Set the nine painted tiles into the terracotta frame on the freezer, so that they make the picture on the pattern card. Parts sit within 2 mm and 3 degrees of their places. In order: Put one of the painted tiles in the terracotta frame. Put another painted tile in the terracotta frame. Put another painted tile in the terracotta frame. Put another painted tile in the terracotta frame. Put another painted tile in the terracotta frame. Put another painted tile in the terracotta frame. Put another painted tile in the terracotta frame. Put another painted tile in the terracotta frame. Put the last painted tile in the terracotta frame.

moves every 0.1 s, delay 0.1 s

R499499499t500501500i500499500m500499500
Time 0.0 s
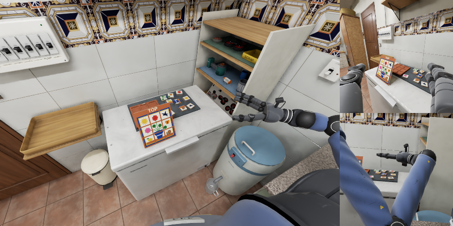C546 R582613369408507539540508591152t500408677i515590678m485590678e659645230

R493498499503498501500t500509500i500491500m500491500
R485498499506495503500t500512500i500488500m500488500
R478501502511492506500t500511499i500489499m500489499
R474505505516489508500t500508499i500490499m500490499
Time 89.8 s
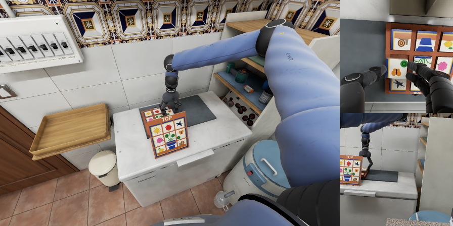C546 R500672419496600499406496467051t500463677i515536678m485536678e593541381

R498502496500499501500
R499504498
R500503499
R499501499
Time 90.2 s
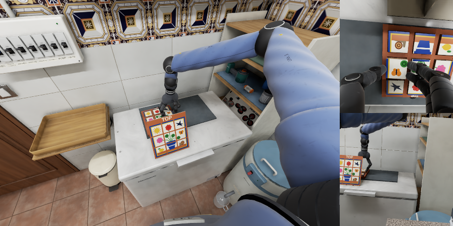C546 R499674418496600499406495466051t500463677i515536678m485536678e593543381

hold
hold
hold
R499501499
R499503500
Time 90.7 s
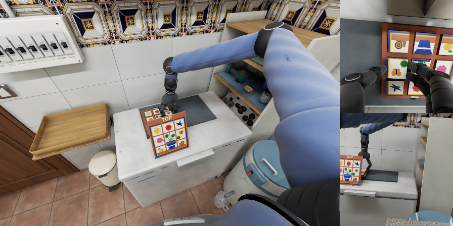C546 R499674418496600499406495466051t500463677i515536678m485536678e593543381

R499503500
R499502499t500506498i500496499m500496499
Rt500502500i500499500m500499500
Rt500499500i500501500m500501500
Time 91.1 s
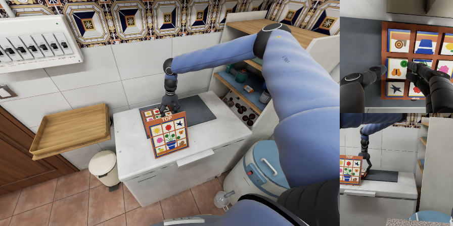C546 R499676418496600499406495466051t500463676i515536678m485536678e593544381

Rt500498500i500502500m500502500
Rt500497500i500503500m500503500
Rt500496500i500503500m500503500
hold
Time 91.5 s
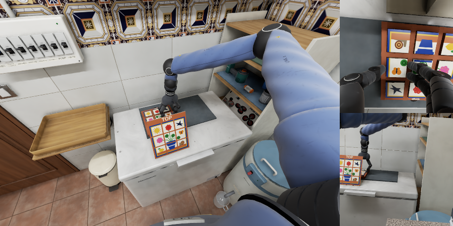C546 R499676418496600499406495466056t500460677i515539678m485539678e593544381

Ri500502500
Rm500501500
Ri500502500
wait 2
R499496499
R499493499
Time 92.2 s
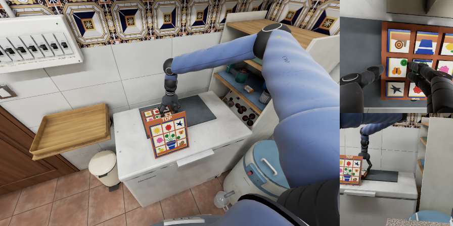C546 R499676418495600499406495466060t500458677i515541678m485540678e593544381

R499488499e498493501
R500483498
R504478498502500500500i500499500
R509477497504500500500
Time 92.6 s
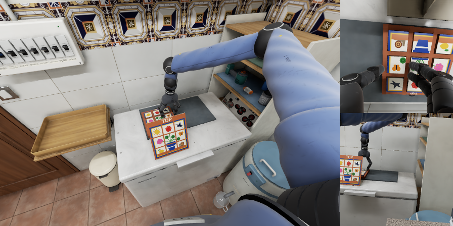C546 R500672418496600500406496466061t500458677i515541678m485540678e595542381

R513470497507501501500
R515466496510501501500
R515464495512500501500e529481486
R514463496513500502500e530481484
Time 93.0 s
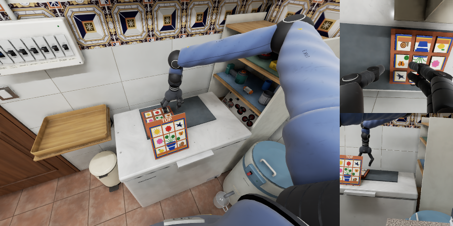C546 R505658417494599514406499466060t500458677i515541678m485540678e606534375

R515465496513500502500e531484483
R515465496514500502500
R515465496515501502500
R514466495515501502500
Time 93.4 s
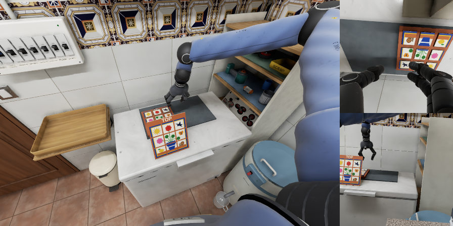C546 R512643417490593534406502467060t500458677i515541678m485540678e620527368

R513469496514500502500
R511474496512500501500e521495486
R508481497510500501500e515495489
R504487498507500501500e509499493
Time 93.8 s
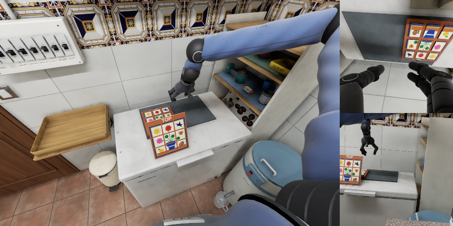C546 R517632416488585551406506468060t500458677i515541678m485540678e628524362

hold
hold
R499498498
hold
